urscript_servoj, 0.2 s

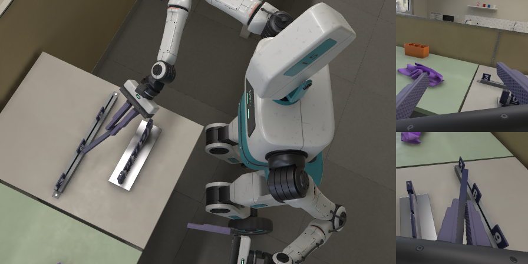R joints 93 34 -112 111 -153 36 74, 553 14 119, 61 54 -57, 67 -75 1, 13. L joints -42 5 71 143 108 -54 147, 312 414 250, 99 -16 -7, -13 -95 28, 128. Torso joints 261. Base. Camera 420 566 1585, -9 -35 -93, -99 0 10
servoj([1.6165, 0.5885, -1.9518, 1.9446, -2.6652, 0.6240, 1.2950]) # right
rq_move(229) # right
servoj([-0.7298, 0.0815, 1.2405, 2.4885, 1.8848, -0.9504, 2.5722]) # left
rq_move(0) # left
set_torso([0.261])
set_base([0.000, 0.000, 0.0000])

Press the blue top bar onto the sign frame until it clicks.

servoj([1.6391, 0.5986, -1.9741, 1.9697, -2.5877, 0.5053, 1.1564]) # right
rq_move(255) # right
servoj([-0.7275, 0.0720, 1.2316, 2.4834, 1.8835, -0.9534, 2.5563]) # left
set_torso([0.265])
set_base([0.000, 0.000, -0.0002])
